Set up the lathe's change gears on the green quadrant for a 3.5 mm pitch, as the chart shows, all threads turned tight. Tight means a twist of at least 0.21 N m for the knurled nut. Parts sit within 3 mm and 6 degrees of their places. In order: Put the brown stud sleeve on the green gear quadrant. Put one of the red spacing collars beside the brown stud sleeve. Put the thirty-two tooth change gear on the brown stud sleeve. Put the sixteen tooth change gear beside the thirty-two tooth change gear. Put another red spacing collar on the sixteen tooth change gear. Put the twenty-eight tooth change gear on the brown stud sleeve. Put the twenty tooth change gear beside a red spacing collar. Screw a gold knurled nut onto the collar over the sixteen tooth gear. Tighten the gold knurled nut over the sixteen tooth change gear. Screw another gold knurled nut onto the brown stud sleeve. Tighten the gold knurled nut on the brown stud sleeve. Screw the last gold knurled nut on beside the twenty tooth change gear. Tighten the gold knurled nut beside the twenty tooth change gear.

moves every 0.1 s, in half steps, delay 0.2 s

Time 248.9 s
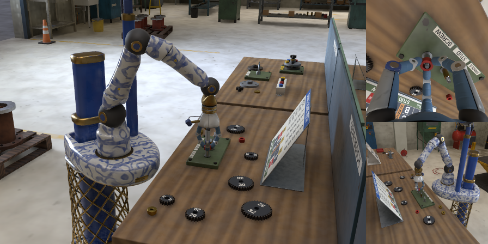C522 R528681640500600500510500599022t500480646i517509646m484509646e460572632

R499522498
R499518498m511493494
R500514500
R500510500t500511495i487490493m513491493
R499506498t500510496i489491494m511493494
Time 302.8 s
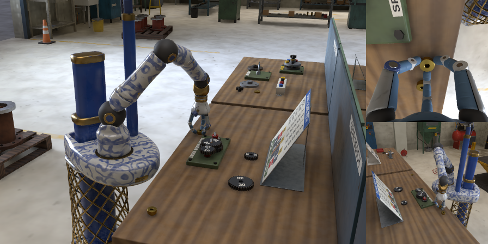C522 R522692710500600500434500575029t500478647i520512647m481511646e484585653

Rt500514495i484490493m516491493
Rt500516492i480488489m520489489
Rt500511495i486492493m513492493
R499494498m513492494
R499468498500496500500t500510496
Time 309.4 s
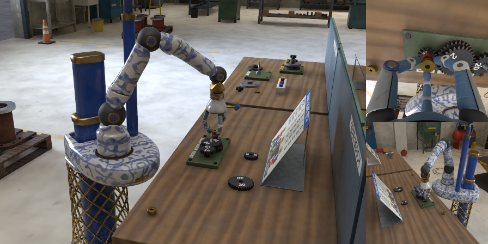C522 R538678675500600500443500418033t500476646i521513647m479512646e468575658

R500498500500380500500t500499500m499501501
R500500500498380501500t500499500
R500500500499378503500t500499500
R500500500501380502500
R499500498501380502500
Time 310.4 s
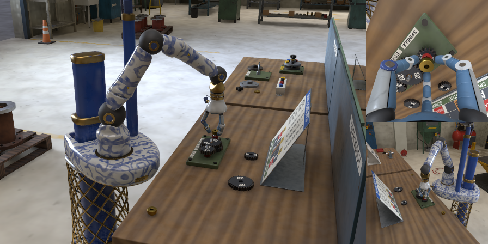C522 R538678674500600500600500507039t500473646i523514646m476513647e471576648

R500500500499378503500
R500500500501380502500
R500500500501380502500
R499500498500378500500
R499500498500378500500
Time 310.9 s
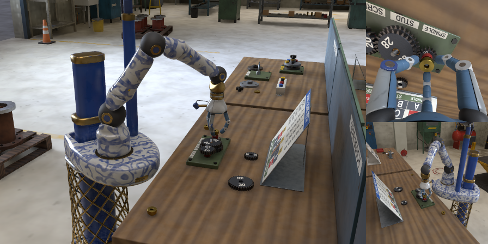C522 R538678675500600500537500593039t500473646i523514646m476514647e473577642

R500500500499380503500
R502500499499380503500
R500500500501382502500
R499500498500380500500t500502500i499499500m502499500
R499500498500380500500t500504500i497498500m504498500
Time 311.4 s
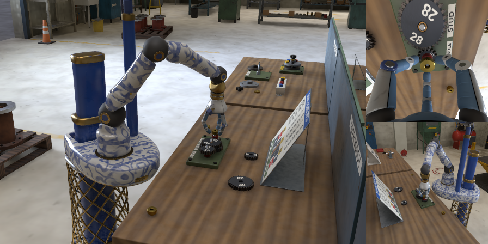C522 R538678674500600500432500574039t500473646i523514646m476514647e476580634

R500500500501388502500m504498500
R500500500501428502500t500504500i497498500m504498500
R500500500500474500500t500504500i497498500m504498500
Rt500504501i497498501m501500500
Ri497498501
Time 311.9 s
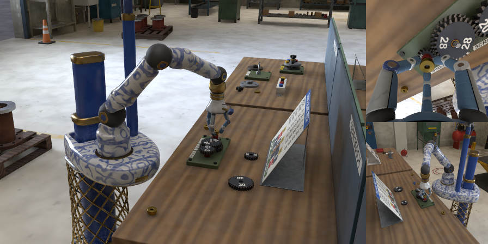C522 R538677674500600500401500485031t500477646i521512646m479512647e479585626

R500500500500508500500t500503498i496498498m506497497
R498500501500550500500t500509495i489494494m515492493
R498500501500596500500t500511494i487493492m517490492
R500498500499616498500t500510496i487494494m514491494
R500498500499620498500t500512495i484493492m516490492
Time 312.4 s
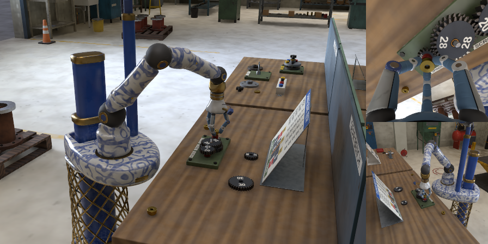C522 R538678674500600500400500499027t500479646i519510646m481511646e479584627

R500498500501622497500t500514494i482492491m518488490
R500498500501622497500t500515493i480491490m519488489
R500496500499620498500
R501496502500620500500
R501496502500620500500
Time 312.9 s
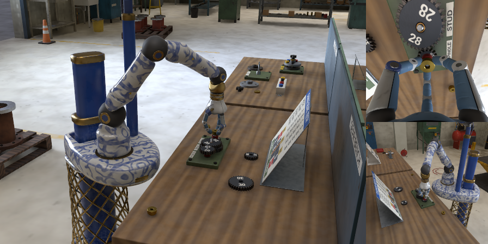C522 R538678674500600500454500589025t500480646i519510646m482511646e475579637

R500496500499620498500
R501496502499622498500
R501496502501622497500
R501496502501620497500
R501496502499620498500
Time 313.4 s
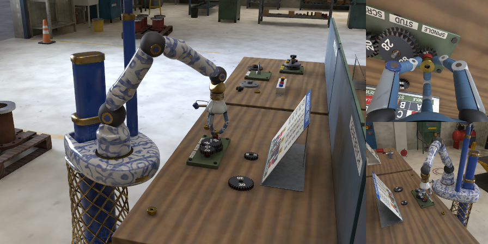C522 R538678674500600500560500580025t500480646i519510646m482510646e472577644

R501496502500620500500
R501496502501622497500
R501496502501620497500
R501496502499620498500
R500496500500622500500
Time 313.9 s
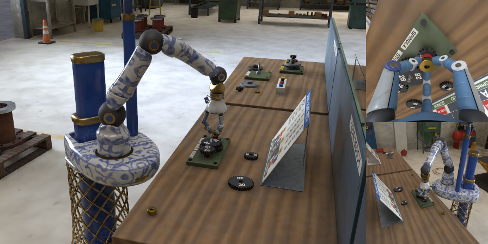C522 R538678674500600500598500481025t500480646i518509646m482510646e471576650

R500496500500620500500
R500496500499620498500
R501496502499620498500i481492489m519488489
R501496502499620498500
R500496500499620498500t500511495i485493493m515490493
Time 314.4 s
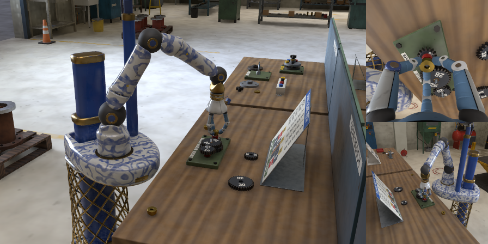C522 R538678674500600500525500403025t500480646i518510646m482510646e469575655

R498496501501622497500t500504499i495497498m506497498
R498496501502612499500t500499500i501499500m500501500
R498496501500568500500t500498500i501500500m499500500
R500496500498516501500t500498499i501501499m498500499
R500498500500454500500t500498499i500501499m498500499
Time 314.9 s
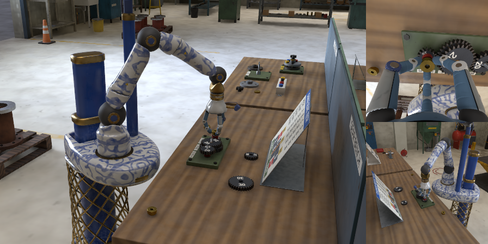C522 R538678674500600501425500434028t500479647i520510647m481511647e468575659

R500500500500404500500t500495500i503502499m496502499
R499500498500384500500i504503500
R499500498500380500500
R500500500500380500500t500498501i501501501
R500500500498378501500
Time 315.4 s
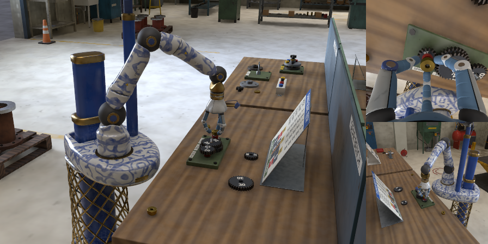C522 R538678675500600500464500407036t500474646i523513646m477513646e468575657

R500500500498380501500
R500500500501380502500
R499500498501378502500
R499500498501378502500
R500500500499380503500
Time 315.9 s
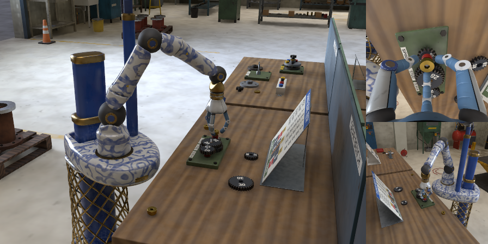C522 R538678675500600500568500427040t500472647i524514647m476514646e470575653

R500500500498380501500
R500500500500380500500
R499500498501380502500
R499500498499380503500
R500500500501380502500
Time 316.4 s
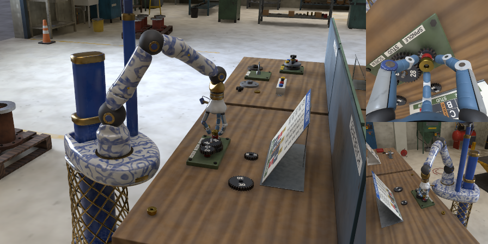C522 R538678675500600500595500530040t500472647i524514647m476514646e471576647

R500500500501380502500
R502500499500380500500
R500500500500380500500
R500500500498380501500
R499500498499378503500
